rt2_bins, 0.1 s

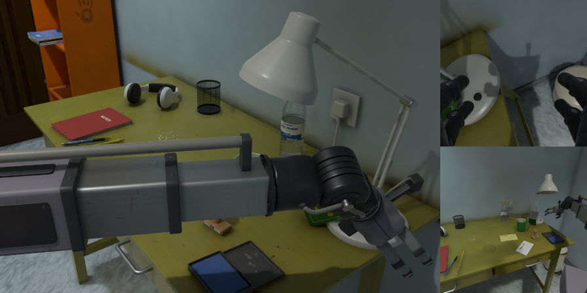R 826 313 87, 52 47 -71, 43 -86 -26, 105, tips 18 -60 147, 18 61 147, -18 61 147, -18 -61 147. Camera 619 -327 576, -14 88 -46, 99 16 0

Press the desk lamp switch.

0 128 128 120 127 129 128 43 128 128 128 128 128 128 128 128 128 128 128 128
